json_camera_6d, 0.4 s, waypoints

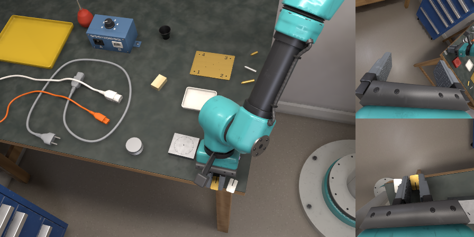R 93 152 868, -2 80 60, -96 -18 22, 20. L 406 218 559, -67 55 49, -49 -83 27, 94. Camera 857, -11 -48 -87
{"right": {"position": [0.093, 0.152, 0.868], "rotation": [-0.279, 0.568, -0.774, -0.960, -0.178, 0.215], "gripper": 0.020}, "left": {"position": [0.406, 0.218, 0.559], "rotation": [-0.557, 0.059, -0.829, -0.488, -0.831, 0.268], "gripper": 0.094}}

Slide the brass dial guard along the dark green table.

{"right": {"position": [0.093, 0.152, 0.868], "rotation": [-0.277, 0.569, -0.775, -0.961, -0.175, 0.214], "gripper": 0.023}, "left": {"position": [0.406, 0.218, 0.559], "rotation": [-0.557, 0.059, -0.829, -0.488, -0.831, 0.268], "gripper": 0.094}}
